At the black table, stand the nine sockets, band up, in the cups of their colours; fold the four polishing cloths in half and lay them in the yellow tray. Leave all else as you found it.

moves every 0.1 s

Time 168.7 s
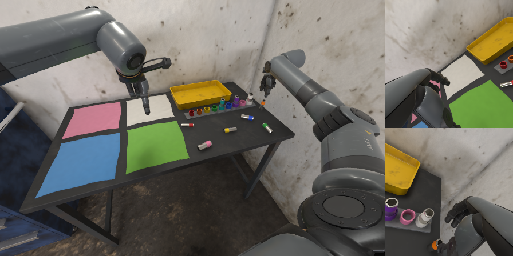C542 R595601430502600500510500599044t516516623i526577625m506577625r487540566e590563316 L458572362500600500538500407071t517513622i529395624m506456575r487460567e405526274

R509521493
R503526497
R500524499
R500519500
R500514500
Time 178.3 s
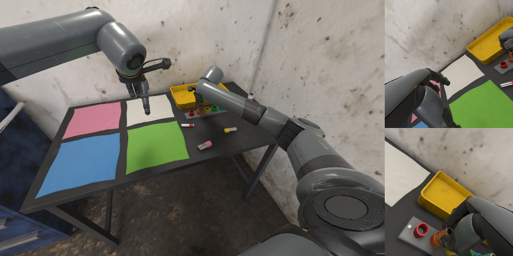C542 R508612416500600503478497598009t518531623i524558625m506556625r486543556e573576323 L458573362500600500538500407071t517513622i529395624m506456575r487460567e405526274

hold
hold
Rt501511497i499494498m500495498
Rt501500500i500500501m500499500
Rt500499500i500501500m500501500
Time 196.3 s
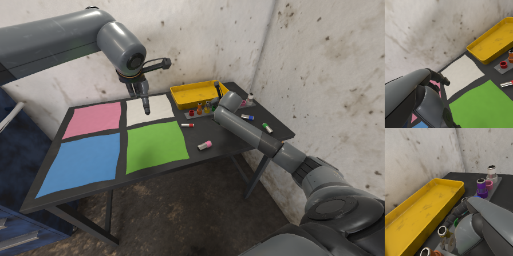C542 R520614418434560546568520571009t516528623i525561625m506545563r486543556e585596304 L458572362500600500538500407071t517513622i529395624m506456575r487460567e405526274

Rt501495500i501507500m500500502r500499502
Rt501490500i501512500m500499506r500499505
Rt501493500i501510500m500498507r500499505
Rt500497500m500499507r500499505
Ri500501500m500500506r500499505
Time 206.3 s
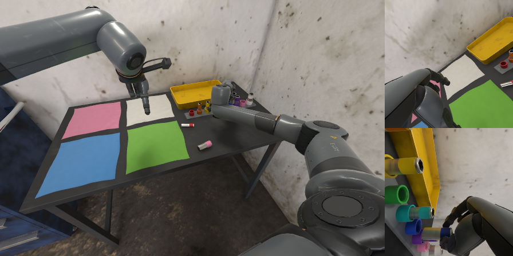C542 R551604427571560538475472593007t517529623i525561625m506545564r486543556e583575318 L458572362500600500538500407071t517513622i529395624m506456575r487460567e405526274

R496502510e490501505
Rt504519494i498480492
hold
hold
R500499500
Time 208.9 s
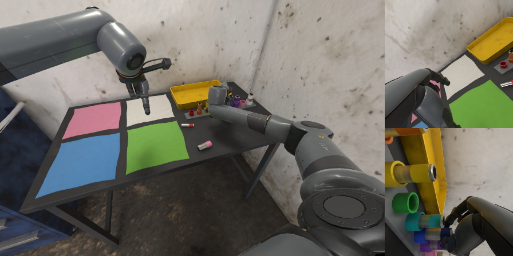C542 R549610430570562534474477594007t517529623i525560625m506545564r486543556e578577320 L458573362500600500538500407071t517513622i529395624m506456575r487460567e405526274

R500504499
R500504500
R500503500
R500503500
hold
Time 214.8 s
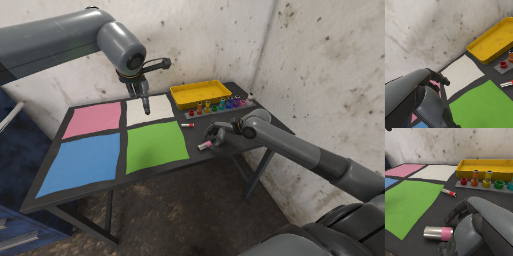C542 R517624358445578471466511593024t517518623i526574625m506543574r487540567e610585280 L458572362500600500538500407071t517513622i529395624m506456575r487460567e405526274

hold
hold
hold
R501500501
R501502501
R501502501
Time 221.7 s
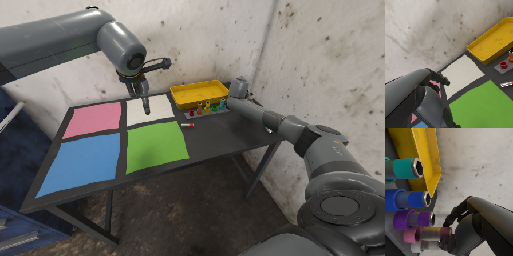C542 R571605437570561536473476593009t517527623i525561625m506545563r486543557e584577316 L458572362500600500538500407071t517513622i529395624m506456575r487460567e405526274

hold
R499500500
R499501500499500500500
R498501499
R497501499498500500500
R498502499
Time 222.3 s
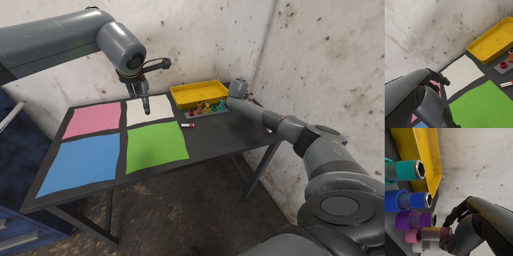C542 R571606437570562535473478594009t517527623i525561625m506545563r486543557e583577317 L458572362500600500538500407071t517513622i529395624m506456575r487460567e405526274

R499502499
R499502499
R499501500
R500501500
R500501500
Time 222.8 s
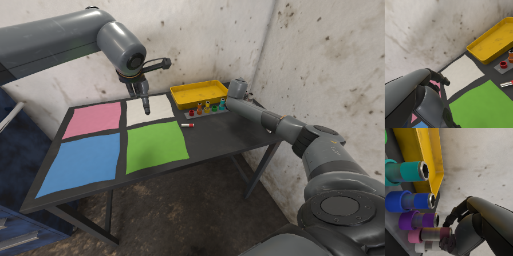C542 R570607437570562535473478594009t517527623i525561625m506545563r486543557e583578317 L458572362500600500538500407071t517513622i529395624m506456575r487460567e405526274

R500502499
R500502499
R500502500
R500502500t507526491
R500502500
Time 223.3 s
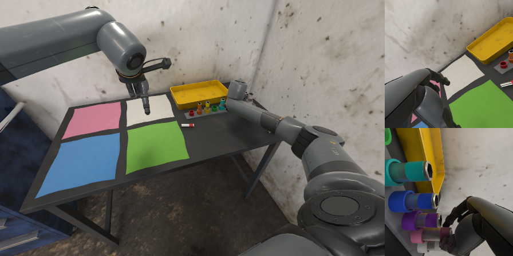C542 R570608437570562535472478594009t517527623i525561625m506545563r486543557e583578317 L458572362500600500538500407071t517513622i529395624m506456575r487460567e405526274

R500503499
R500503500
R500503500
R500503500
R500504500
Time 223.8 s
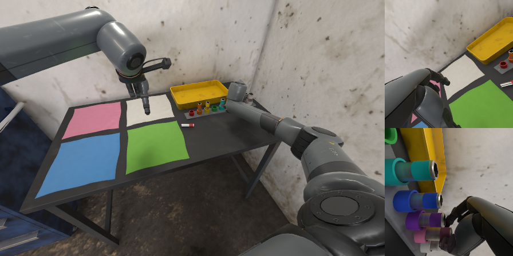C542 R570610437570562535473479594009t517527623i525561625m506545563r486543557e582579317 L458572362500600500538500407071t517513622i529395624m506456575r487460567e405526274

R500504500
R500504500
R500503500
R499503500
hold
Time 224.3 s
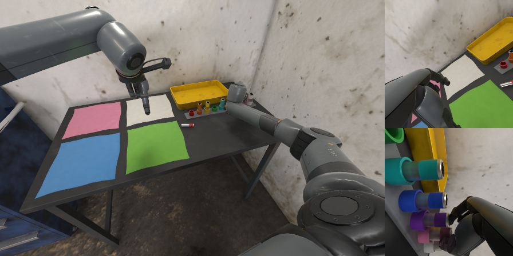C542 R570612437570562535473479594009t517527623i525561625m506545563r486543557e582580317 L458572362500600500538500407071t517513622i529395624m506456575r487460567e405526274

hold
hold
R500500500t503514497i499488496 L498500497
Rt499500500i500499500 L496500495
Rt500499500i500501500 L494500493500501500500
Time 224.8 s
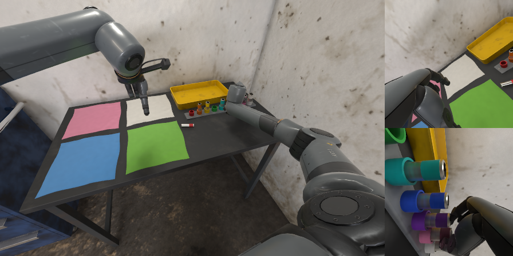C542 R570613437570562535472479594011t516526624i525561625m506545563r486543557e582580317 L457572361500600500538500407071t517513622i529395624m506456575r487460567e404526273

Rt500499500i500502500 L494500492
Rt501499500i500502500 L493500492
R500499499t501498500i500502500 L493500491500501500500
R500493499t501493500i501509500m500499504r500498504e503494501 L492500490
R499486499i501509500m500499507r500498506 L492500489
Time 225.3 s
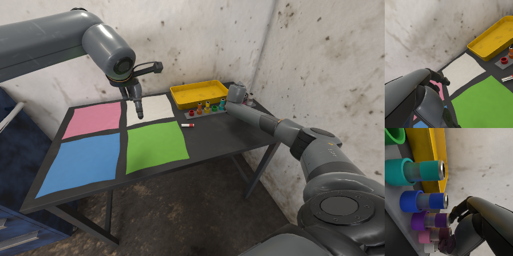C542 R570612437570562535473479594017t517522624i525566625m506544564r486543557e582579317 L454573357500600501536500407071t517513622i529395624m506456575r487460567e399526269

R497478498t500497500m500499509r500498507 L491499488500501500500
R494474497500500501500m500500506r500499505 L491499487
R488477493499501506500m500500504r500499504 L490500487499501500500
R483484489497503511500m500500502 L489501487499501500500
R479490486496504514500m500500502r500500502 L489500487500501500500
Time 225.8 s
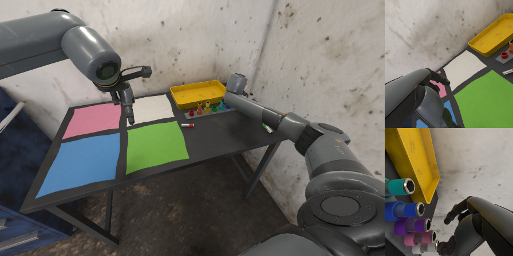C542 R566602435567567534475478594023t517519624i526573625m506543573r487540565e584576317 L449573351500600500534500406071t517513622i529395624m506456575r487460567e393526263

R476495484496504516500 L489500486500501500500
R476498483497504517500 L489500486500502500500
R477498484497504517500 L489500485
R477498484496504517500e501501499 L489499485500501500500
R477498484496504517500 L488500485499501500500
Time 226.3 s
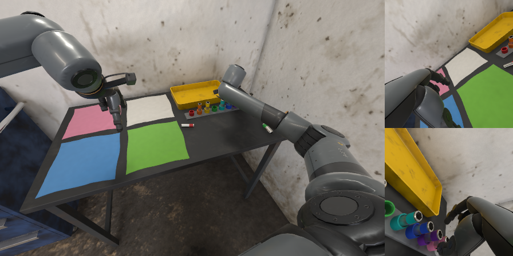C542 R552600425543587523490479597023t517519624i526573625m506543575r487540567e585577316 L443573343500600501532501405071t517513622i529395624m506456575r487460567e387526255

R477497484496504517500 L487500485499502500500
R477498483496504517500 L487500484
R477498483496504517500 L488500484500501500500
R477499483496504517500 L488500484500501500500
R477499484496504516500 L488500485500502500500
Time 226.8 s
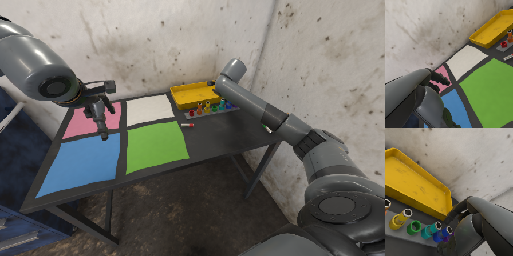C542 R539599416515598515503485599023t517519624i526573625m506543575r487540567e584581315 L436573334500600501530500404071t517513622i529395624m506456575r487460567e381527245

R477499484496504516500 L488500485
R477498484497505517500 L488500485499501500500
R478500483497504517500 L488500485499501500500
R478500484496504517500e500510495 L488500485500502500500
R478500484496504516500 L488500485
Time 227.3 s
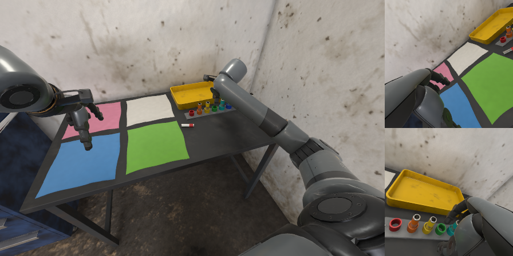C542 R526599407485598508515494599023t517519624i526573625m506543575r487540567e583586312 L429573326500600500527500404071t517513622i529395624m506456575r487460567e378527234

R477499484496504516500 L488500485500501500500
R477500483496504517500 L489500486
R478501483497504517500 L490499487500501500500
R479502484497504517500 L490499487
R480505486496504517500 L490500487499501500500
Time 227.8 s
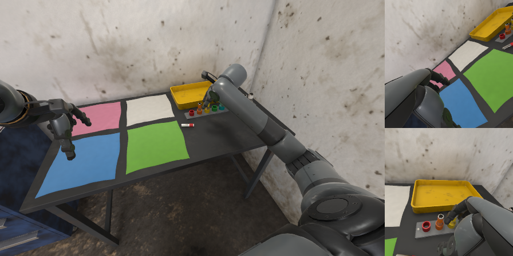C542 R513599398455589505522506597023t517519624i526573625m506543575r487540567e581595308 L423572319500600501525501403071t517513622i529395624m506456575r487460567e376527223

R480510487496504516500 L490501487499502500500
R481519488498503510500 L490500489
R483527489499501505500 L492500489500501500500
R485533492 L492500490
R488536495 L493500490
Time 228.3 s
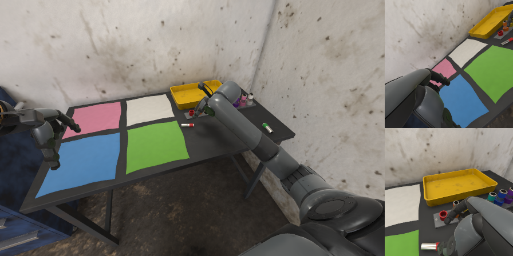C542 R502609392441581503524514596023t517519624i526573625m506543575r487540567e578604302 L418573313500600500523500403071t517513622i529395624m506456575r487460567e376528213

R491535496 L493500491500501500500
R493530497 L494500493
R495523498 L495499494
R496517498 L496500494
R498509499e501500498 L497500496
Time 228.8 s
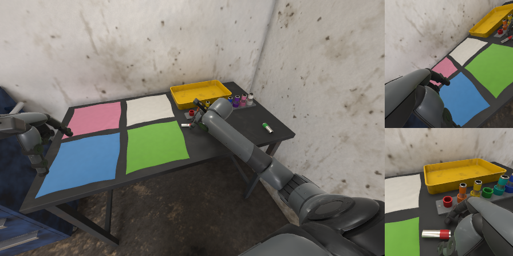C542 R499624390441581503524514596023t517519624i526573625m506543575r487540567e576609297 L415573309500600500522500402071t517513622i529395624m506456575r487460567e377528207

R499503499 L499500498500501500500
L500500500
hold
Rt500503500i500496500
R500500500501501500500t500506500i500494500
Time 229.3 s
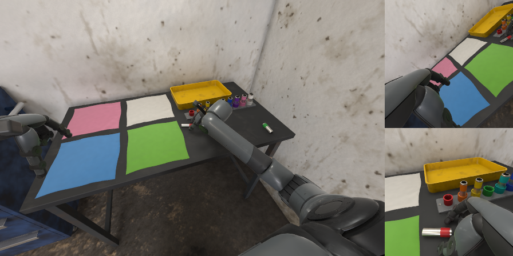C542 R498625390441581503524514596022t517519624i526572625m506543575r487540567e577609297 L415573309500600500521500402071t517513622i529395624m506456575r487460567e377528206

R500500501i500494500
Rt499505500i499493500
R500500500t499505500i499493500
Ri500493500
Rt500505500i499493500
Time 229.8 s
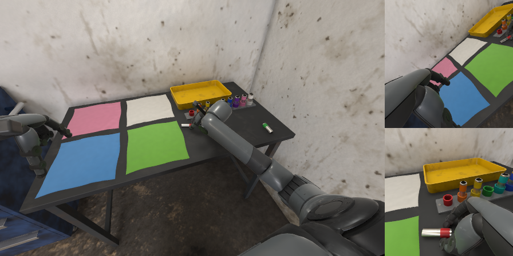C542 R498625390441581504525513596009t516527624i525562626m506543575r487540567e577609296 L415573309500600500521500402071t517513622i529395624m506456575r487460567e377528206

R500500500t500505500i499493500
Rt500505500i499493499
Rt501505499i500493498
Rt502512496i499487494m500500497r500500498
Rt503519493i499481491r500500497
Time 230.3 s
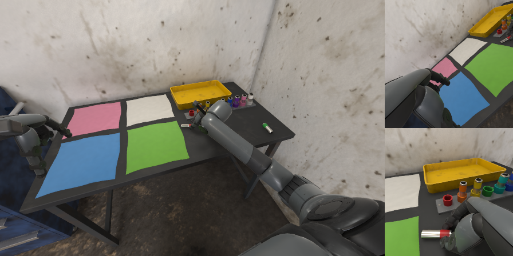C542 R498625390441581504525513596004t516529624i524557626m506543574r487540566e576609297 L415573309500600500521500402071t517513622i529395624m506456575r487460567e377528206

Rt503521493i499480491m500500497
Rt503521493m500500497r500500497
Rt504521493m500500497r500500497
Rm500500497
Rm500500497r500500497
